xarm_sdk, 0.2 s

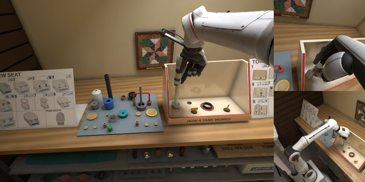R 570 19 201, 4 23 -97, 79 -60 -11, 14, tips 21 50 178, 34 83 179, 9 88 179, -14 57 93, -30 55 84. Base. Camera -14 215 531, 84 1 -54, -2 -100 -5
arm.set_servo_cartesian([569.9, 19.2, 200.7, -173.5, -11.7, 51.3])
arm.set_gripper_position(87)
arm.move_thumb(21.3, 50.1, 177.7)
arm.move_index(33.8, 82.7, 178.9)
arm.move_middle(8.5, 88.1, 178.7)
arm.move_ring(-13.6, 57.3, 93.0)
arm.move_little(-30.3, 55.5, 84.4)
base.move(0.0, 0.0, 0.0)

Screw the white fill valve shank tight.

arm.set_servo_cartesian([570.1, 19.4, 201.6, -173.9, -12.0, 54.4])
arm.set_gripper_position(0)
arm.move_thumb(22.3, 58.1, 174.7)
arm.move_index(32.8, 78.7, 176.9)
arm.move_middle(8.5, 85.1, 176.7)
arm.move_ring(-14.6, 57.3, 93.0)
arm.move_little(-30.3, 55.5, 83.4)
base.move(0.1, 0.0, 0.0)
